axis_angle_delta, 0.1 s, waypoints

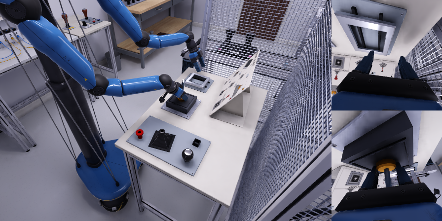R 529 183 62, 33 55 -77, -86 52 0, 49. L 589 509 82, 50 -13 -86, 25 97 -1, 70. Base. Camera 686 -707 786, -20 70 -68, 96 28 0

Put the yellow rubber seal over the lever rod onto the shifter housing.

right position: 0.0 0.0 0.0; rotation: -0.13 -0.08 -0.99 0.7; gripper: 6.7
left position: 0.1 0.0 0.0; rotation: 0.95 0.31 0.05 0.5
base: 0.0 0.0 0.0
